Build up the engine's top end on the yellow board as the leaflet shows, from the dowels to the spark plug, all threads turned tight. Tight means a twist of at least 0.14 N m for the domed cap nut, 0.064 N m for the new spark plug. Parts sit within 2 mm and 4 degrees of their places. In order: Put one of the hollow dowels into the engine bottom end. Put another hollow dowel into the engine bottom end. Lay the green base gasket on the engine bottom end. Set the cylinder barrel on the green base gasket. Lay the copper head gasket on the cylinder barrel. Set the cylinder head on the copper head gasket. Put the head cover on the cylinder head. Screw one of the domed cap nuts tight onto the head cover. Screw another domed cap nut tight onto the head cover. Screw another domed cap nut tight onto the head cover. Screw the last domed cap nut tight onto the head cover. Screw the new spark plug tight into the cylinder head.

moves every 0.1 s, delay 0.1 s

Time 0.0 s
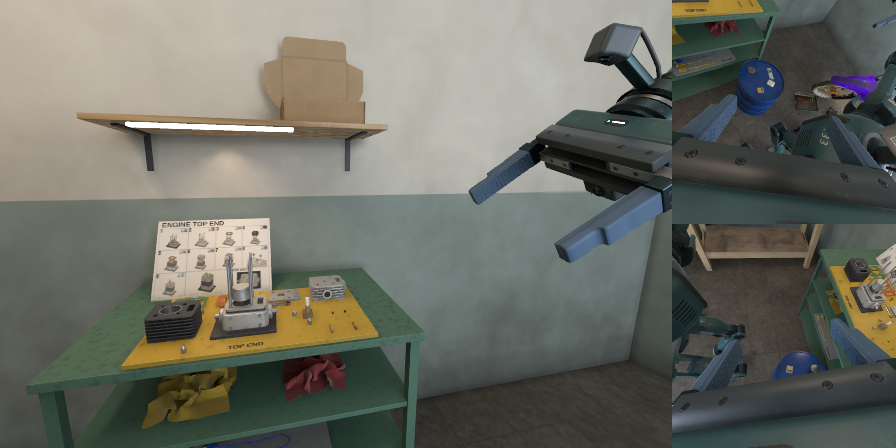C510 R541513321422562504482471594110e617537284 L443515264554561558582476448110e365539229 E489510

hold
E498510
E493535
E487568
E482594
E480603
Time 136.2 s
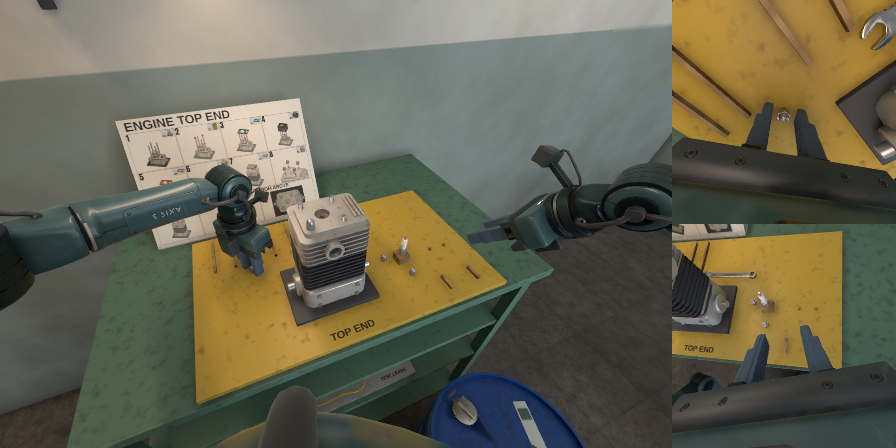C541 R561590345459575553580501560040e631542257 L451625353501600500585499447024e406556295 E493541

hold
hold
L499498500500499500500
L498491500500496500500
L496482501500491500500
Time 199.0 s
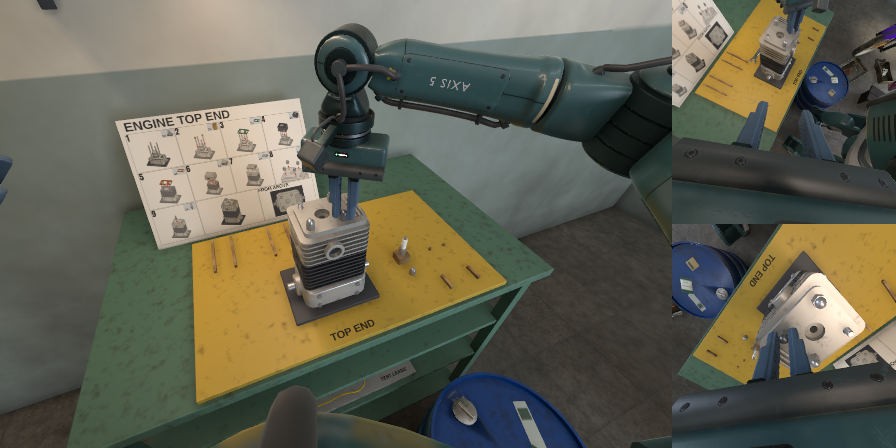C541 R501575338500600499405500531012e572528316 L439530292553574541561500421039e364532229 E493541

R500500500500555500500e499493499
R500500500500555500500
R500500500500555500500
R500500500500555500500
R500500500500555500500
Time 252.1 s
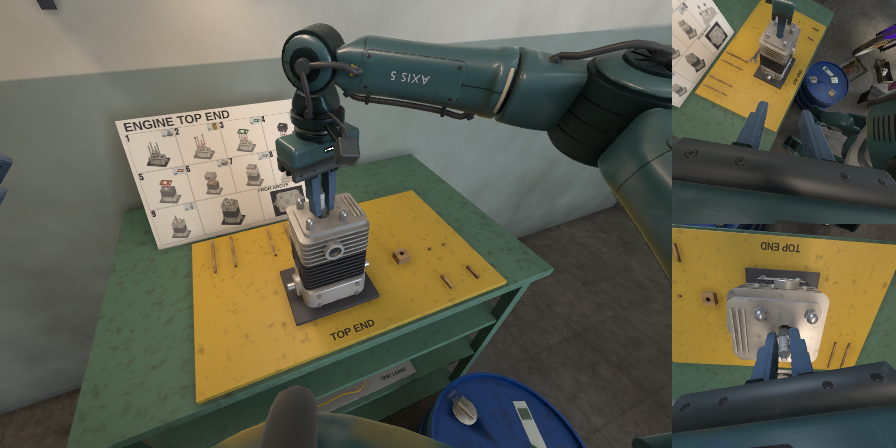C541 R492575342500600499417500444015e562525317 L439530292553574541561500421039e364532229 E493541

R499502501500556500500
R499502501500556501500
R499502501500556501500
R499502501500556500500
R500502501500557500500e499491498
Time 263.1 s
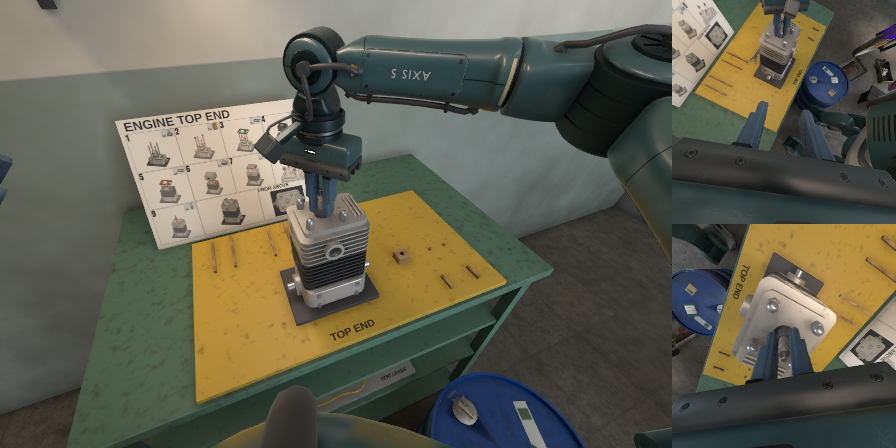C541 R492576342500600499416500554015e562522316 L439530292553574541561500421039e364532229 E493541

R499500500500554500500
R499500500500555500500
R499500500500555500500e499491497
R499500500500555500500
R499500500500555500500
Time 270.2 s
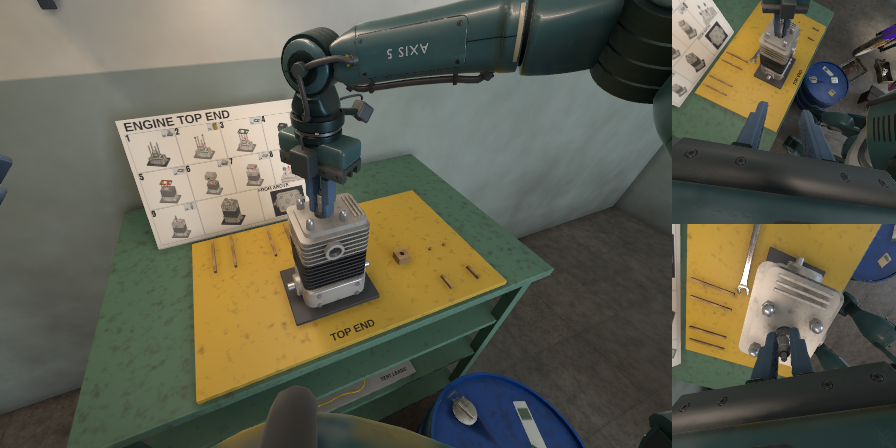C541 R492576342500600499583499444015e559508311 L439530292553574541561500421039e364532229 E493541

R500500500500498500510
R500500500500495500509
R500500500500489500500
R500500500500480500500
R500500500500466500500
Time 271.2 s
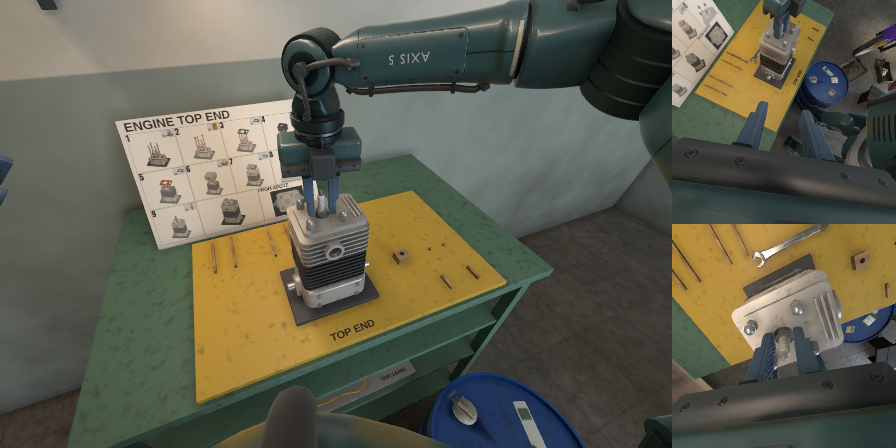C541 R492576342500600500593500537024e561514314 L439530292553574541561500421039e364532229 E493541

R500500500500446500500
R500500500500447500500
R500500500500447500500
R500500500500446500500e502505501
R500500500500446500500
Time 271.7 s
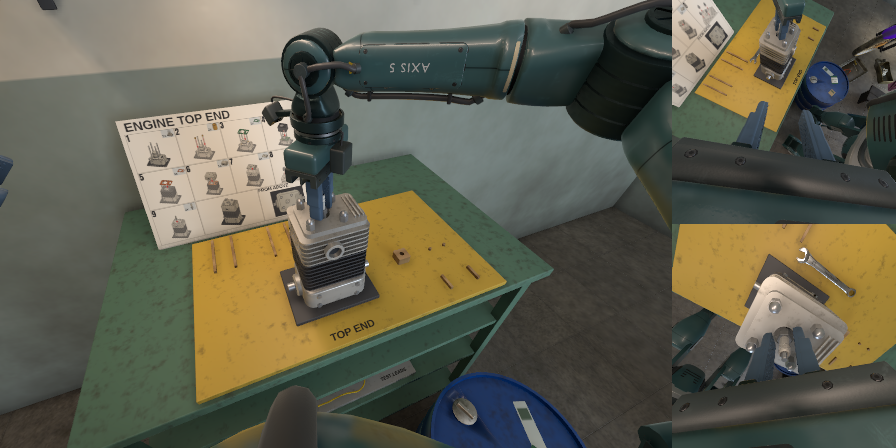C541 R492577342500600499531501595024e562518315 L439530292553574541561500421039e364532229 E493541

R500500500500446500500
R500500500500446500500
R500500500500447500500
R500500500500446500500
R500500500500446500500
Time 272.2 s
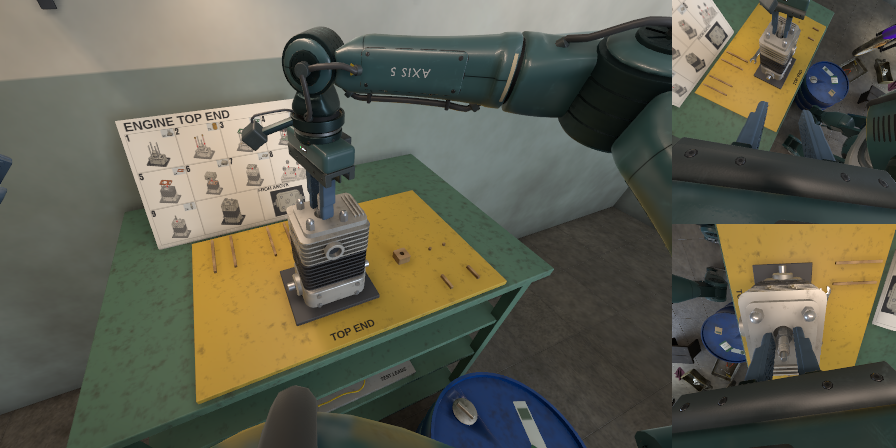C541 R492576342500600500438500579024e562521316 L439530292553574541561500421039e364532229 E493541

R500500500500446500500e500503501
R500500500500446500500
R500500500500447500500
R500500500500450500485
R500500500500466500500
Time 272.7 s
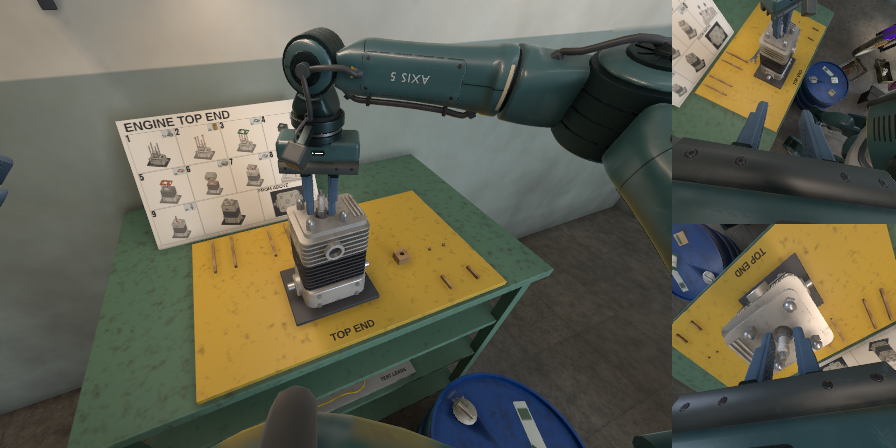C541 R492576342500600499400500492024e563524317 L439530292553574541561500421039e364532229 E493541

R500500500500485500500
R500500500500504500500
R500500500500518500500
R500500500500534500500
R500500500500547500500
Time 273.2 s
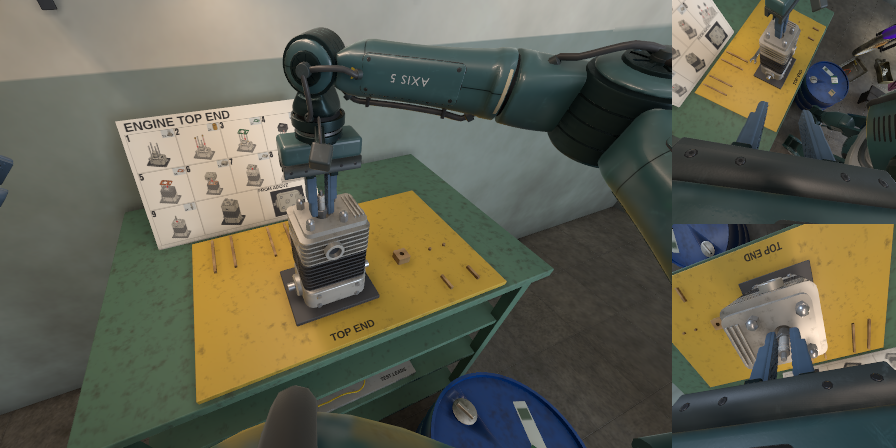C541 R492576342500600499402500480015e563525317 L439530292553574541561500421039e364532229 E493541

R500500500500554500500e499491498
R500500500500555500500
R500500500500555500500
R500500500500555500500
R500500500500555500500
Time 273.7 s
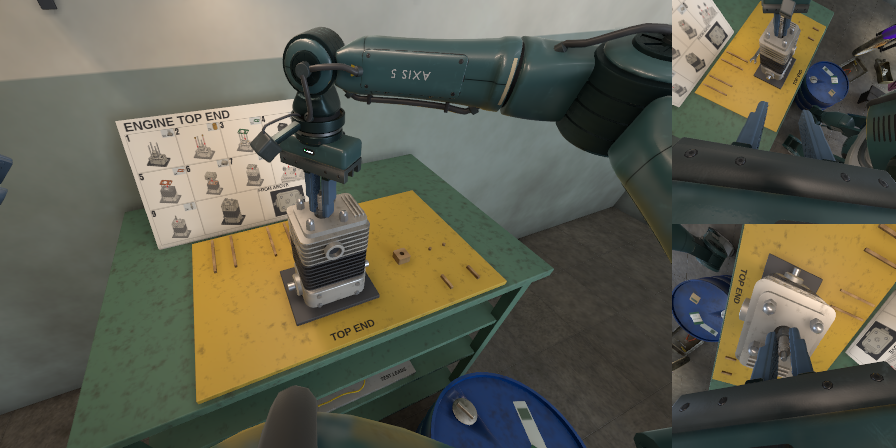C541 R492576342500600499421500562015e562522316 L439530292553574541561500421039e364532229 E493541

R500500500500555500500
R500500500500554500500e498490497
R500500500500555500500
R500500500500555500500
R500500500500555500500
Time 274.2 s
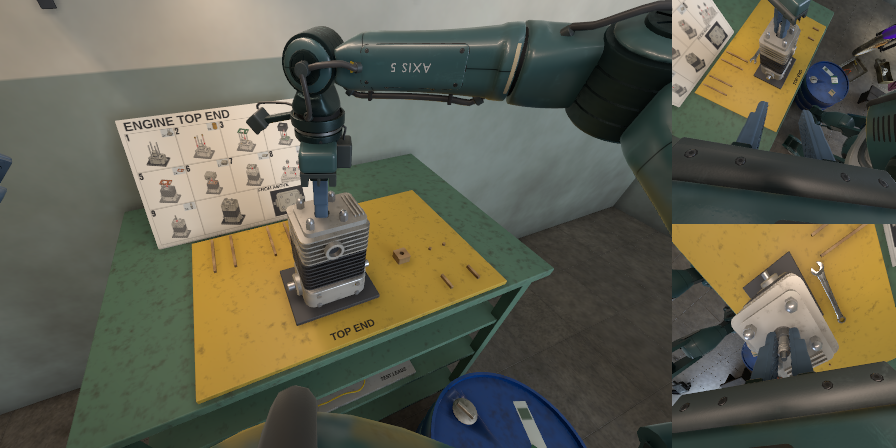C541 R492576342500600500509500600015e562518315 L439530292553574541561500421039e364532229 E493541

R500500500500555500500
R500500500500555500500
R500500500500554500500e497488496
R500500500500554500500
R500500500500555500500
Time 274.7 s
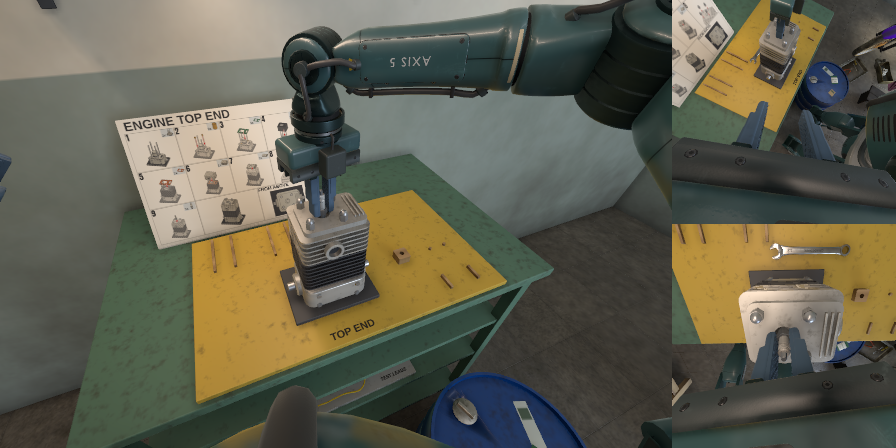C541 R492576342500600500588500547015e561513314 L439530292553574541561500421039e364532229 E493541

R500500500500555500500
R500500500500555500500
R500500500500551500500
R500500500500533500500
hold
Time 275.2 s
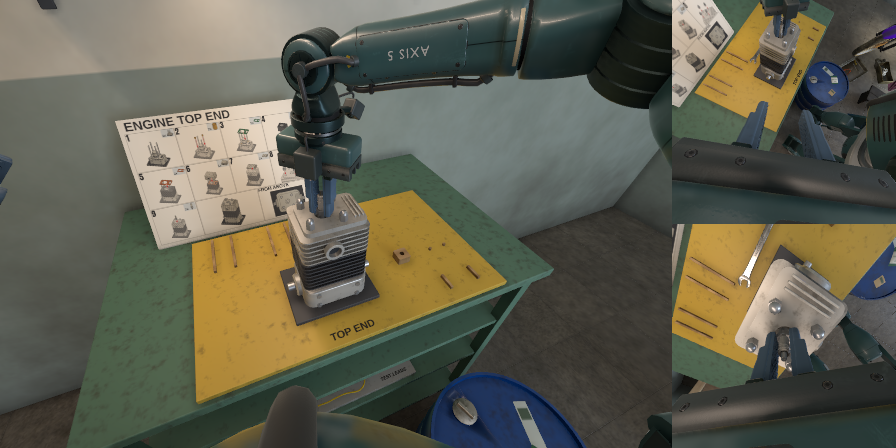C541 R492576342500600500588499453015e559509312 L439530292553574541561500421039e364532229 E493541

hold
hold
R500500500500498500510
R500500500500495500509
R500500500500489500500
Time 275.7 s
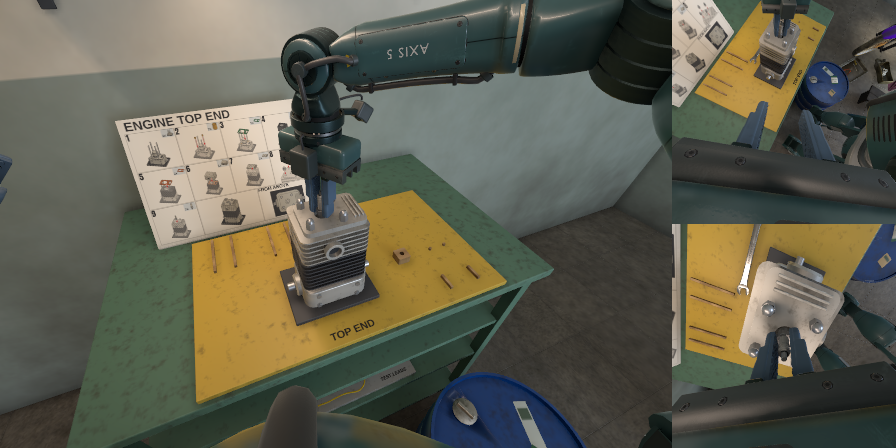C541 R492576342500600500583499444019e559508312 L439530292553574541561500421039e364532229 E493541

R500500500500480500500
R500500500500465500500
R500500500500452500500
R500500500500445500500e503507503
R500500500500443500500
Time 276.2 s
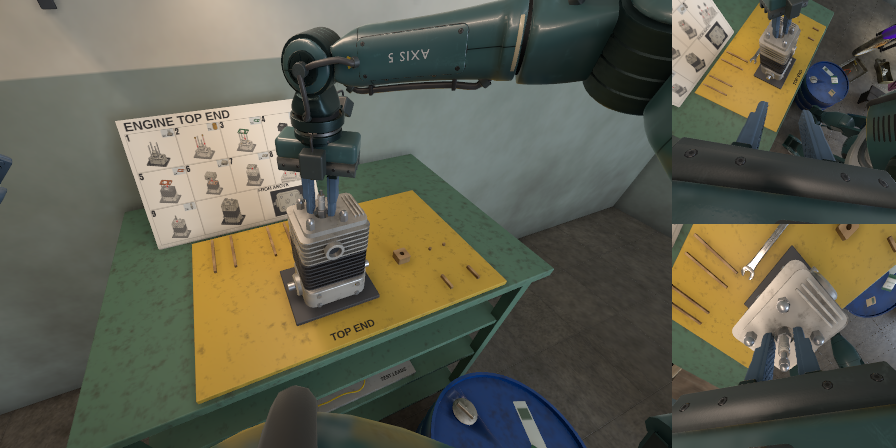C541 R492576342500600500600500490024e560511313 L439530292553574541561500421039e364532229 E493541

R499500500500444500500
R500501500500444500500
R500500501500444500500
R500500500500443500500
R500499500500444500500
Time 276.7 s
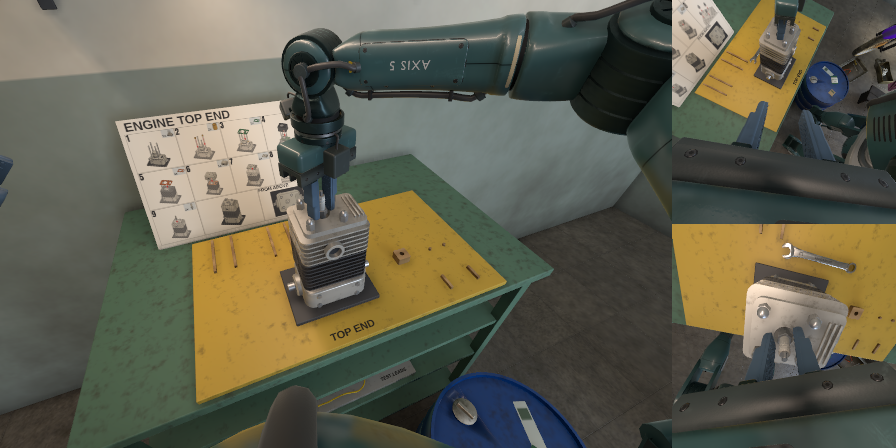C541 R492577342500600499560500580024e561516315 L439530292553574541561500421039e364532229 E493541

R500500500500444500500e502505501
R500500500500444500500
R500500500500443500500
R500500500500443500500
R500500500500447500485
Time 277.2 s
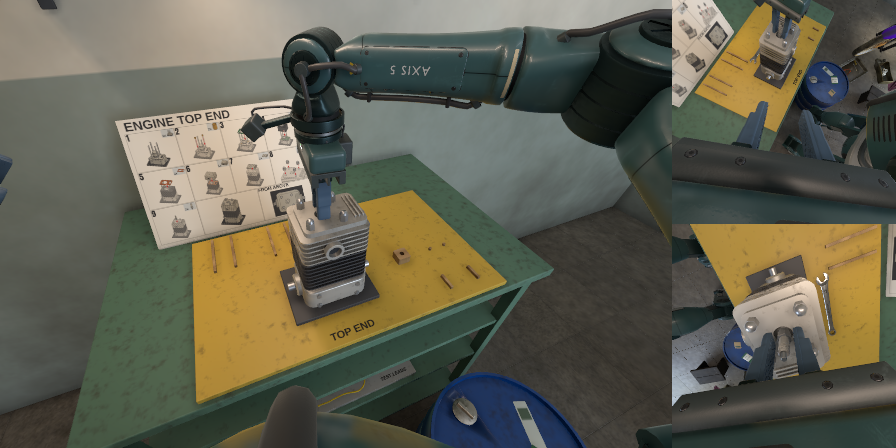C541 R492576342500600499463500593024e562520316 L439530292553574541561500421039e364532229 E493541

R500500499500465500500
R500500500500485500500
R500500500500504500500
R500500500500518500500
R500500500500534500500
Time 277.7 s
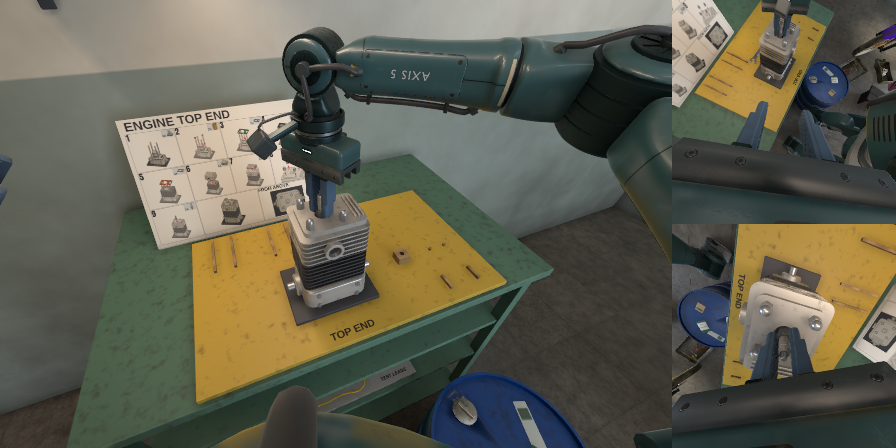C541 R492576342500600499423500564015e562522316 L439530292553574541561500421039e364532229 E493541

R500500500500547500500e498491498
R500500500500554500500
R500500500500555500500
R500500500500554500500
R500500500500555500500
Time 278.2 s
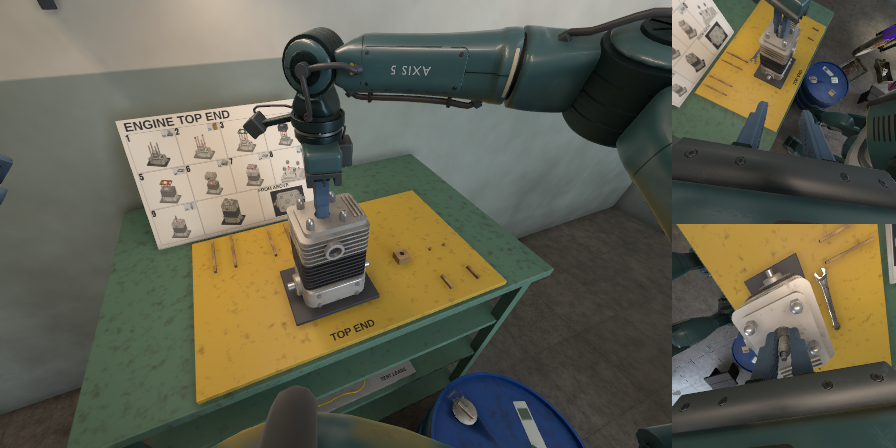C541 R492576342500600500494500600015e562519316 L439530292553574541561500421039e364532229 E493541

R500500500500555500500e498490497
R500500500500555500500
R500500500500554500500
R500500500500555500500
R500500500500555500500
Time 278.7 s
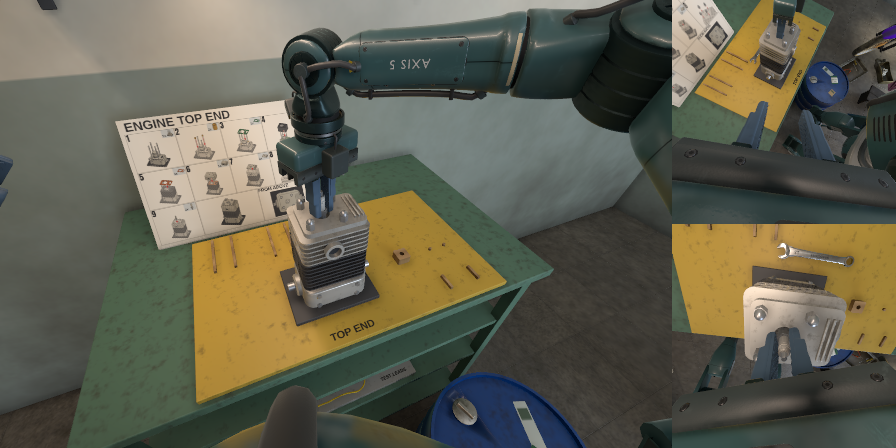C541 R492577342500600500580500559015e561515314 L439530292553574541561500421039e364532229 E493541

R500500500500555500500e496488495
R500500500500554500500
R500500500500555500500
R499500500500555500500
R499500500500555500500
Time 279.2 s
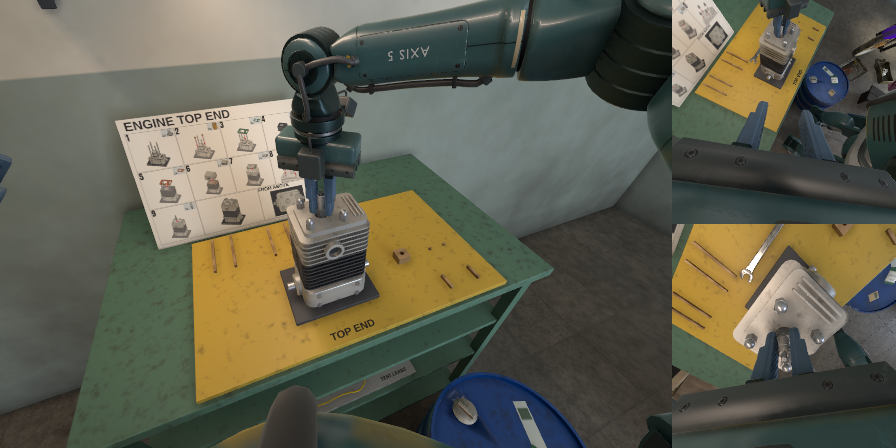C541 R492576342500600500594500465015e560509312 L439530292553574541561500421039e364532229 E493541

R499500500500555500500
R499500500500555500500
R499500500500554500500
R499500500500551500500
R499500500500533500500e495490495
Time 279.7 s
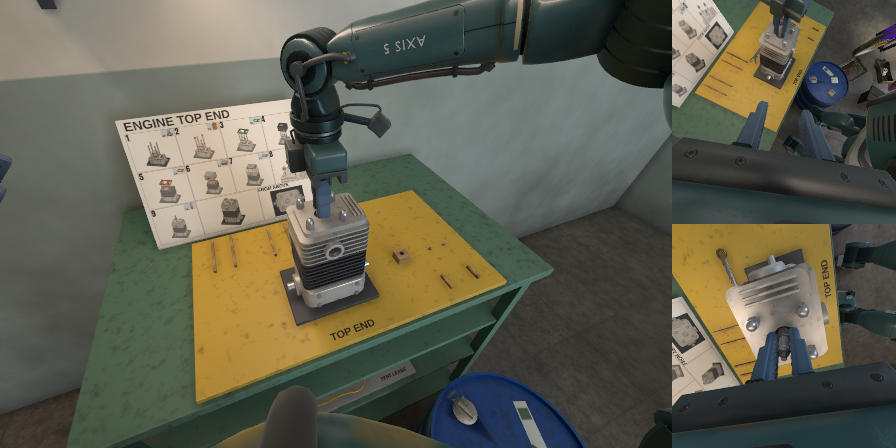C541 R492576342501600499522499402015e557504310 L439530292553574541561500421039e364532229 E493541

R500500500500514500500
hold
hold
R501500500500501500518
hold
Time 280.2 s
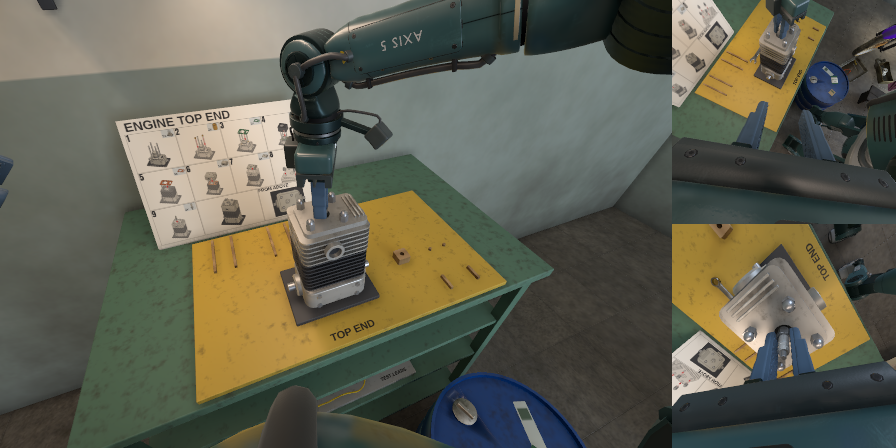C541 R492577342501600499494499400016e556502308 L439530292553574541561500421039e364532229 E493541

hold
hold
R499497500
R499487500
R500476500500499500516
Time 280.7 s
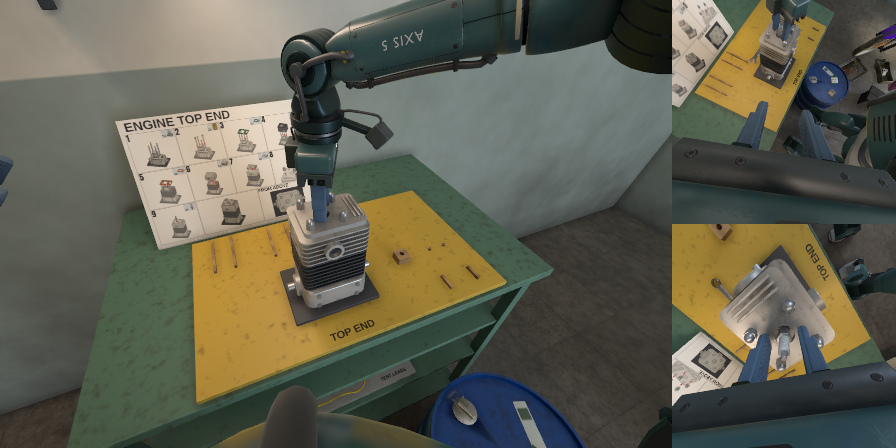C541 R492576342501600499493499400034e556502308 L439530292553574541561500421039e364532229 E493541

R501471500500496499500
R502474499500491498500
R503481499500483497500
R505486500501477495500
R509489500502470494500
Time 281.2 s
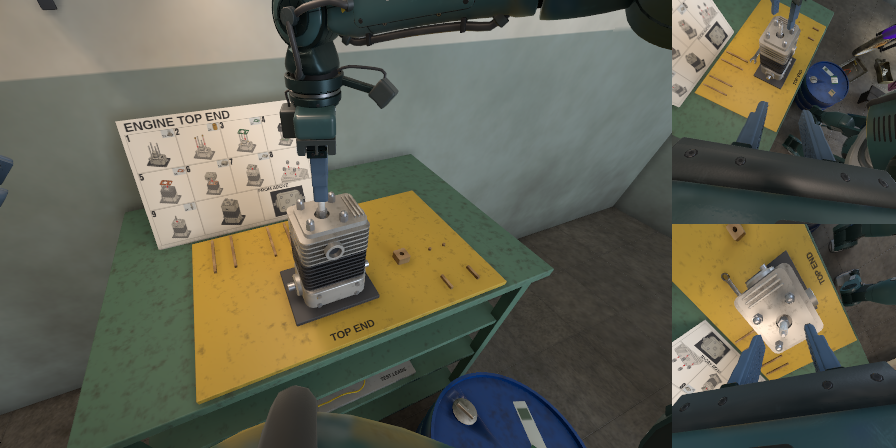C541 R492564342503600500506499400050e556498306 L439530292553574541561500421039e364532229 E493541

R511489499502465493500
R514490498504461492500
R515490499505458492500
R517490499506456493500
R517491499507455494500
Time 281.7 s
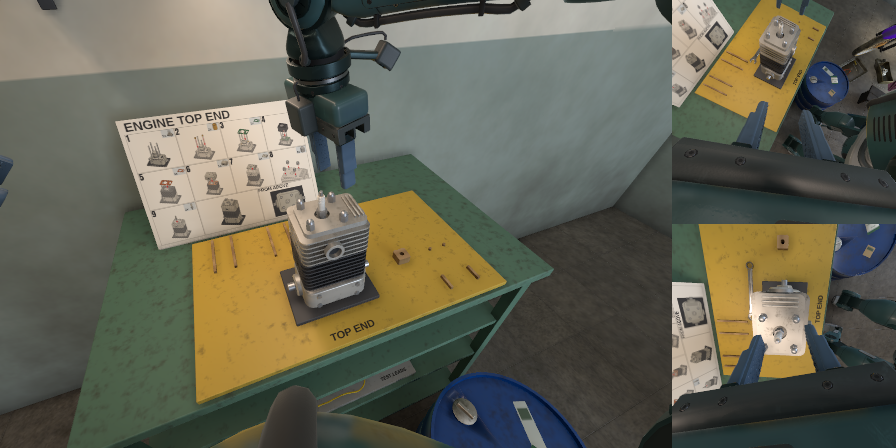C541 R499558342512599511565500424050e560496304 L439530292553574541561500421039e364532229 E493541

R516493499508455495500
R515494499509455497500e537501490
R515496499509456498500e542505489
R515497498509456500500e546512490
R514499497508457501500e547518490
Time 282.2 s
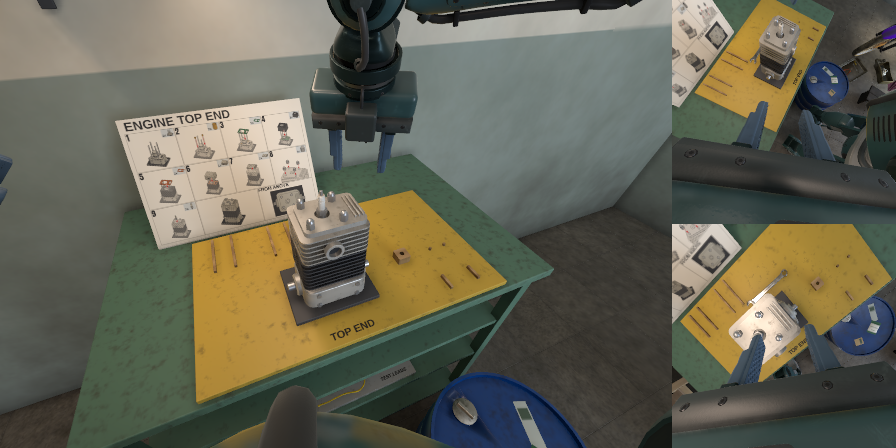C541 R507555341501594533600500496050e578496300 L439530292553574541561500421039e364532229 E493541

R512502497508460502500
R509504497507464503500
R506505497505469503500
R504506497504475502500
R502506498503480502500
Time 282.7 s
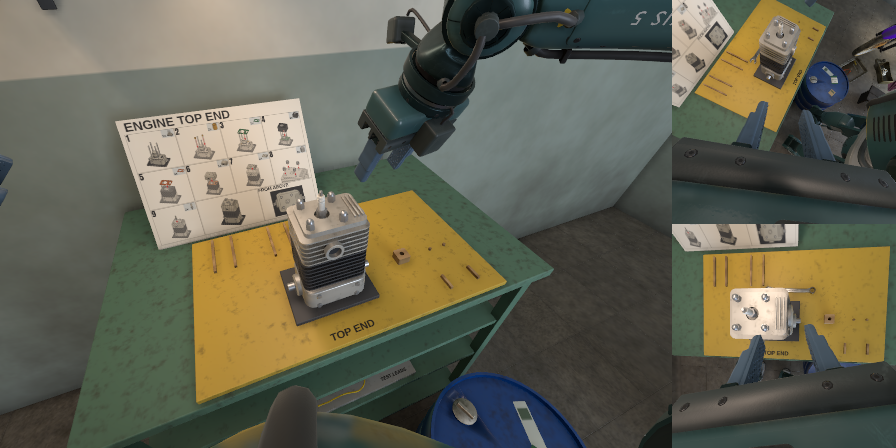C541 R513556340472589536579501561050e599508295 L439530292553574541561500421039e364532229 E493541

R501505498502486502500
R501503499501491502500
R500502500501495501500
R500501500
hold
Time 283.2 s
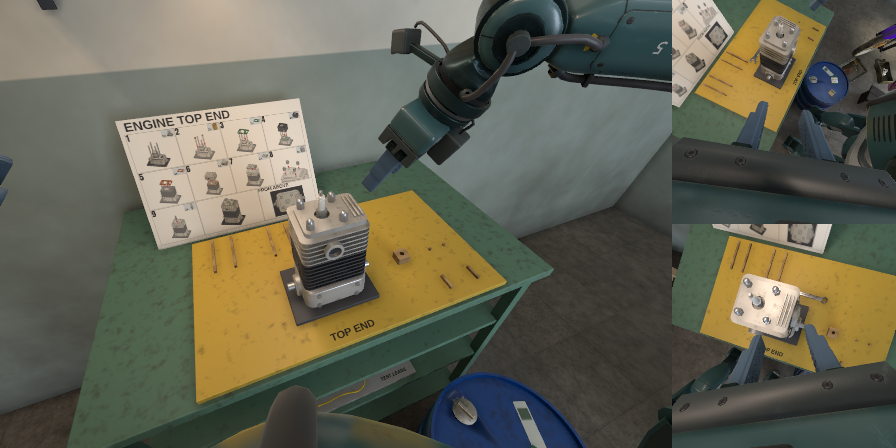C541 R513558339461586531562500578050e605514294 L439530292553574541561500421039e364532229 E493541

hold
hold
hold
hold
hold
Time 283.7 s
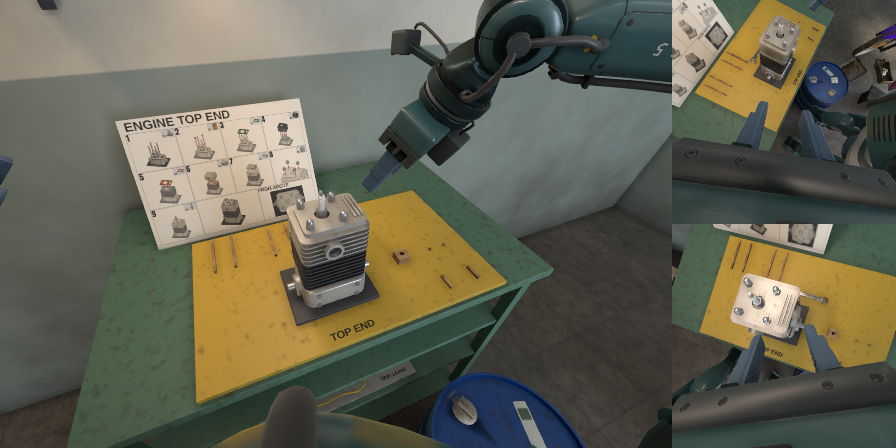C541 R513558339461586531562500578050e605514294 L439530292553574541561500421039e364532229 E493541

hold
hold
hold
hold
hold
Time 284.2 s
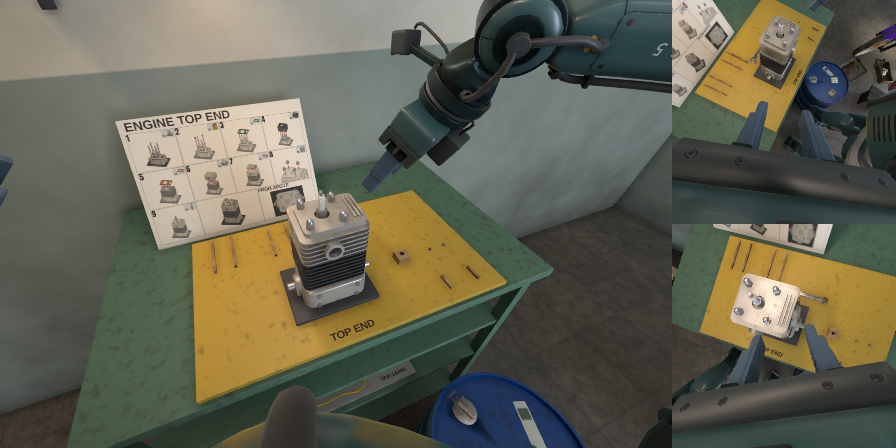C541 R513558339461586531562500578050e605514294 L439530292553574541561500421039e364532229 E493541

done
